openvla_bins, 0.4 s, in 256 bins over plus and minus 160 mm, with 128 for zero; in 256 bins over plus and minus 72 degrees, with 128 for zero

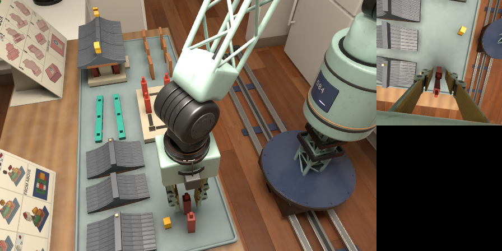R -3 194 738, 0 65 76, 98 -17 14, 44. Camera 771, 0 -65 -76

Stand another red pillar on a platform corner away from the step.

128 128 128 128 128 128 16
